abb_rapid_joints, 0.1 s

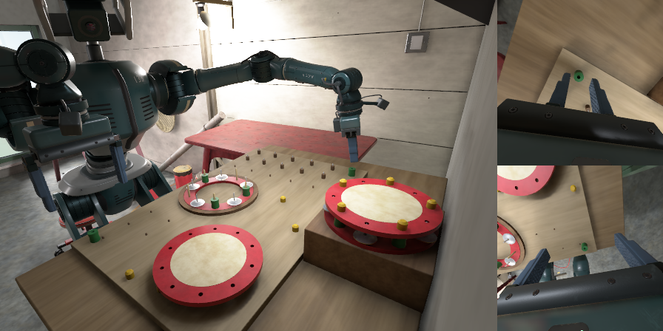R joints 121 54 -105 119 -70 91 -117, 374 -211 163, 0 0 -100, 0 -100 0, 110. L joints 104 41 -116 55 -77 73 -149, 624 396 80, 17 6 -98, 34 -94 1, 34. Torso joints 270. Base. Camera 869 -348 376, -60 69 -40, 77 64 -5
T_ROB_R: MoveAbsJ [120.8,54.4,-104.9,119.5,-69.5,90.6,-117.2], vmax, fine, tool0;
T_ROB_R: g_MoveTo 110.0;
T_ROB_L: MoveAbsJ [104.0,41.0,-116.1,54.8,-76.7,73.4,-149.0], vmax, fine, tool0;
T_ROB_L: g_MoveTo 33.5;
Set_torso [269.9];
Set_base [0.0,0.0,0.0];

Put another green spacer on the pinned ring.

T_ROB_L: MoveAbsJ [101.6,41.5,-116.3,56.0,-77.5,70.7,-148.1], vmax, fine, tool0;
Set_base [-0.3,-0.1,0.0];
